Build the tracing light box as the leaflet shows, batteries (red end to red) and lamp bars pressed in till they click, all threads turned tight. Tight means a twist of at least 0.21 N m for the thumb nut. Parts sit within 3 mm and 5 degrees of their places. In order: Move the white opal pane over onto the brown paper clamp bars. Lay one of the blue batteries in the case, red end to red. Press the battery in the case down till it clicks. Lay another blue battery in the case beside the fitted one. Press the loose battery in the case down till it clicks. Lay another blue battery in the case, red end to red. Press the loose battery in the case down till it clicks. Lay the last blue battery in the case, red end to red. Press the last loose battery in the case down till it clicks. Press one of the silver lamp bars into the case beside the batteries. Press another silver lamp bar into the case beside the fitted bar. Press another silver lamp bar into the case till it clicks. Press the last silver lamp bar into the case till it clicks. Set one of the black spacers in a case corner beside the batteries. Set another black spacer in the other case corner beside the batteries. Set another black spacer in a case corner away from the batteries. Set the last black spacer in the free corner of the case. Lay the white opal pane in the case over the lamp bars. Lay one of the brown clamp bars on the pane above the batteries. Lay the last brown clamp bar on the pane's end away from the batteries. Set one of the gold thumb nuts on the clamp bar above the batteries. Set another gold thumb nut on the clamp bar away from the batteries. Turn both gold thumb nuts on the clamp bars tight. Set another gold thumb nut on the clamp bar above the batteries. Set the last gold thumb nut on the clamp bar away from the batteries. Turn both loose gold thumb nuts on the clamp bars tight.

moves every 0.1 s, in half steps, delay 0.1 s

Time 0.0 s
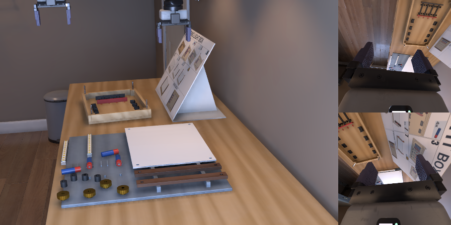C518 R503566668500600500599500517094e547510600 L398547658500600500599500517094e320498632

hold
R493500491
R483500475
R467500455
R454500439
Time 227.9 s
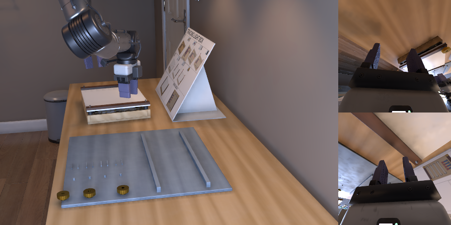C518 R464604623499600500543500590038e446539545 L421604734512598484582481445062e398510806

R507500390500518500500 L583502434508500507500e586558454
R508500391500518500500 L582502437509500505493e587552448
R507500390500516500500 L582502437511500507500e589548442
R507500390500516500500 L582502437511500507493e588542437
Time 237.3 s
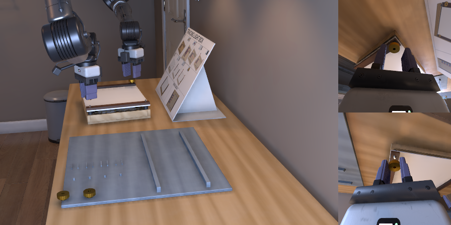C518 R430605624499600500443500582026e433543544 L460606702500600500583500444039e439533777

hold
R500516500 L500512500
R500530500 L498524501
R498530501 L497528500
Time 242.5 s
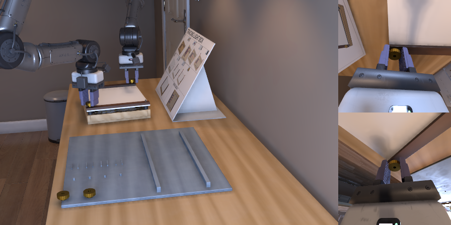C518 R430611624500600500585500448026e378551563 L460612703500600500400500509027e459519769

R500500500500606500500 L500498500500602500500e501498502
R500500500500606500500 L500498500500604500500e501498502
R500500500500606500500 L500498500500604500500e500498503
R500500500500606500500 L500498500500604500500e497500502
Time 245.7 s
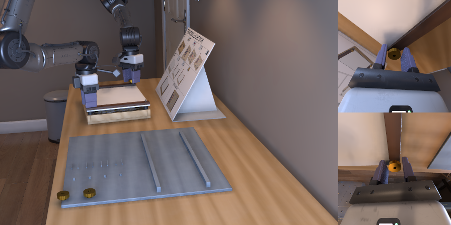C518 R430612624501600500557499418036e394550552 L460612703500600500412500547036e435537775

R500500500500390503500 L500502500500394500500
R500500500500390503500 L500502500502394499500
R500500500500390500500 L500500500500392500500
R500500500500390500500 L499500498500392500500e460528488
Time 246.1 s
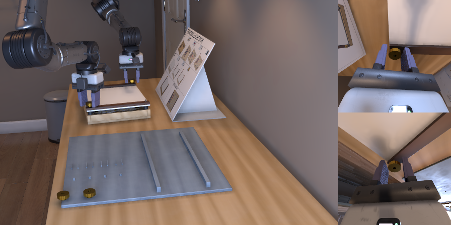C518 R430612624500600500599500485036e411548546 L460612702500600500404500471036e425544773

R500500500500390500500 L498500501500394500500
R501498502501388502500 L500500500500394500500
R498498501501388502500 L500500500500392500500
R500500500500390500500 L500500500500392500500
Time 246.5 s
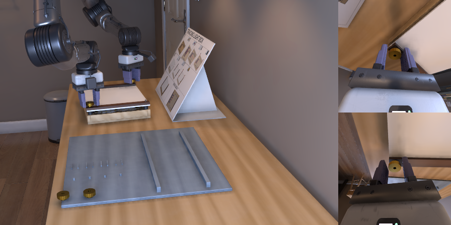C518 R430612624500600500578500562036e425546545 L460612703500600500453500412036e416550770

R500500500500390500500 L502500499500394500500
R501500502500390500500 L500500500500394500500
R500500500500390500500 L499500498500392500500
R500500500500390500500 L499500498502392499500e456526461
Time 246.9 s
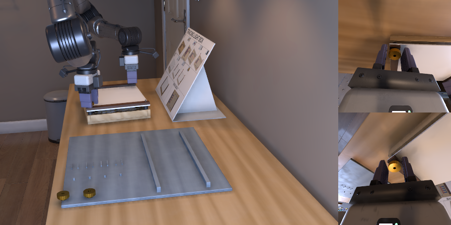C518 R430612624500600500519500598036e435544545 L460612703500600500520500402036e408555765

R500500500500390500500 L500500500502394499500
R503500500500396500500 L503500500500400500500
R500500500498434501500 L500500500500436500500
R500500500498476501500
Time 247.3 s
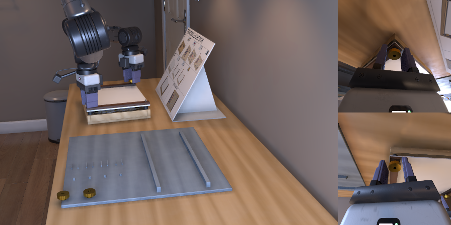C518 R430612624500600500444500583036e448541549 L460612702500600500582500443036e396561754

R498500501
R498500501500500500464 L500500500500500500464
hold
R500500500
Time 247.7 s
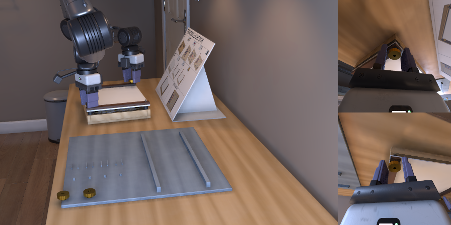C518 R430612624500600500443500582036e448541549 L460612703500600500583500445036e396561754

hold
hold
hold
hold
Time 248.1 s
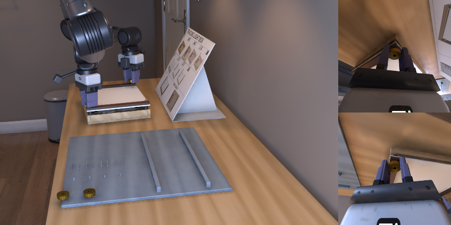C518 R430612624500600500443500582027e448541549 L460612703500600500583500444027e396561754

hold
R500500500500544500500 L500500500500542500500
R500500500502588499500 L500500500500584500500
R500500500502606499500 L500500500500602500500
R500500500500606500500 L500500500500604500500e552470546
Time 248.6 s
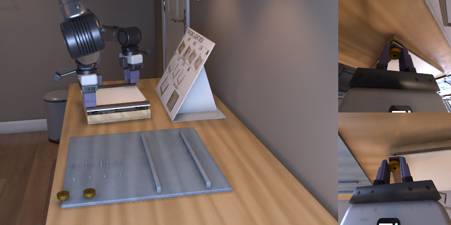C518 R430612624500600500480500598027e444542547 L460612703500600500556500417027e400559758

R500500500500604500500 L500500500500604500500
R500500500500604500500 L500500500500602500500
R500500500500606500500 L500500500500602500500
R500500500500606500500 L500500500500602500500
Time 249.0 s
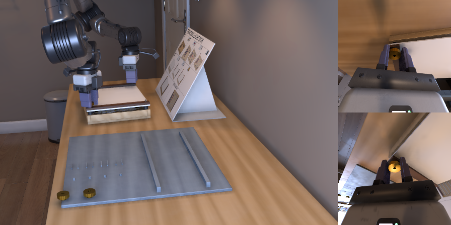C518 R430612624500600500554500584027e432544545 L460612703500600500484500401027e410553767

R500500500500606500500 L500500500500602500500
R500500500502606499500 L500500500500602500500
R500500500502606499500 L500500500500602500500e549468520
R500500500500604500500 L500500500500602500500
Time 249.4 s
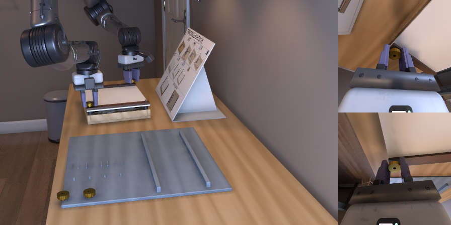C518 R430612624500600500599500513027e416548546 L460612702500600500416500446027e422546772

R500498500500606500500 L500500500500602500500
R500498500500606500500 L500500500500602500500
R500498500500604500500 L500500500500602500500
R500498500500604500500 L500500500500602500500
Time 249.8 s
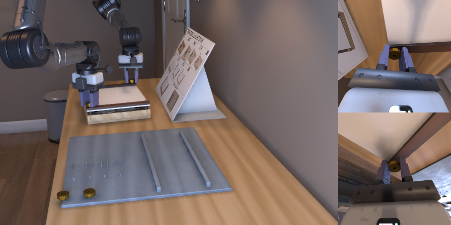C518 R430612624500600500585500447027e405549548 L460612702500600500400500509027e429541774

R500498500500606500500 L500500500500602500500
R500498500500606500500 L500500500500604500500
R500498500500604500500 L500500500500602500500
R500498500500606500500e418504555 L500500500500602500500e549464497
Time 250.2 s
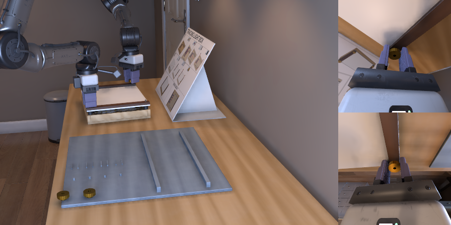C518 R430612624500600500515500401027e384551558 L460612702500600500441500581027e440533775

R500498500500606500500 L500500500500602500500
R500498500500606500500 L500500500500602500500
R498498501500604500500 L500500500500602500500
R498498501500604500500e428492593 L500500500500604500500
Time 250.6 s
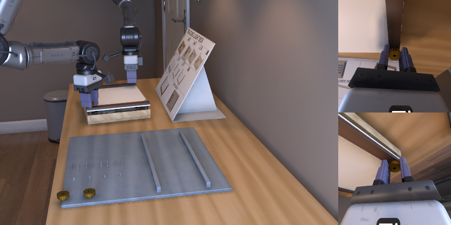C518 R430612624500600500449500414027e371551569 L460612702500600500502500600027e448527774

R500498500500604500500 L500500500500602500500
R500498500500606500500 L500500500500604500500
R500498500500606500500e452484616 L500500500500602500500
R500498500500598500510 L500500500500596500510
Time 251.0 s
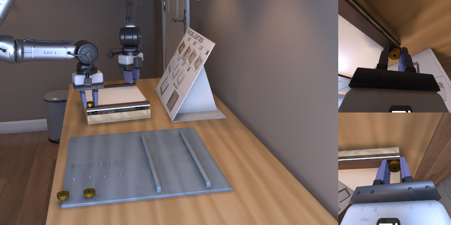C518 R430612624500600500403500474027e357549591 L460612703500600500571500571027e458520770

R500498500500562500509 L500500500500560500509
L500500500500524500500
hold
hold
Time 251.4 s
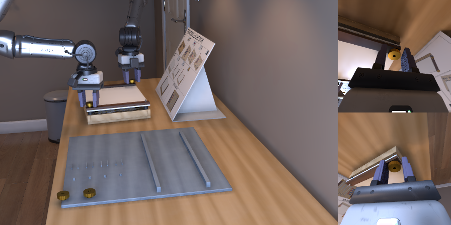C518 R430612624500600500401500511036e352546607 L460612703500600500591500541036e464515766

R500500503500500500500 L500498500
R500500503500492500500 L500498500500492500500
R501500502500456500500e515510445 L500500500500458500500
R502500499500418500500 L500502500500420500500
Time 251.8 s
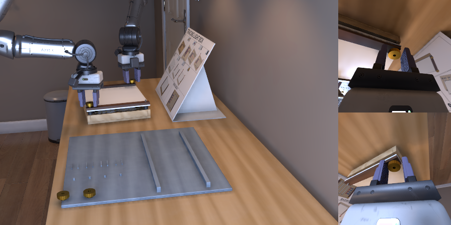C518 R430612624500600500400500506036e352547606 L460612703500600500589500546036e463515766

R499500496500398500500e543518381 L499502498500400500500
R500500500500394500500 L499500498500398500500
R501500502500394500500 L500500500500398500500
R500500500500396500500e572508399 L503500500500398500500
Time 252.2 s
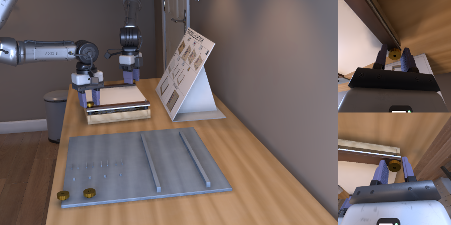C518 R430612624500600500428500430036e363551579 L460612702499600500529500596036e452524772

R499500498500394500500 L500500500500398500500
R502500499500394500500 L500500500502398499500
R501500502501396502500 L500500500502398499500
R500500500500396503500 L501500502500398500500
